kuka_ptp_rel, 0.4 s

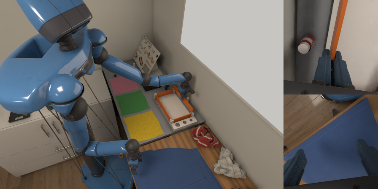R joints 6 -16 130 0 -114 -6, 320 -240 84, 0 0 -100, 0 100 0, 94. L joints 13 44 49 0 -93 102, 663 345 89, 0 0 -100, -91 -42 0, 9. Torso joints 782. Base. Camera 434 -691 1133, -8 71 -70, 100 7 -4

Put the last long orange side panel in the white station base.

L: PTP_REL {A1 0.00, A2 0.25, A3 -1.64, A4 0.00, A5 1.39, A6 0.00}
L: GRIP(0.0)
